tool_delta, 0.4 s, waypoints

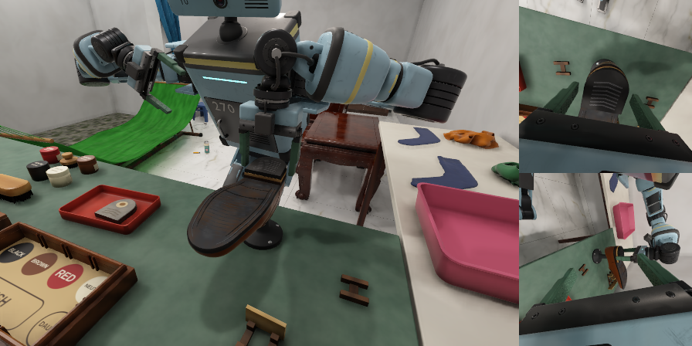R -228 121 677, 81 49 -31, 46 -87 -17, 110. L 25 222 457, -1 100 -1, 93 0 -36, 93. Base. Camera 400, 2 47 88, 100 -3 0

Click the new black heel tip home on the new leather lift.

R500500500 L503500480500500500517
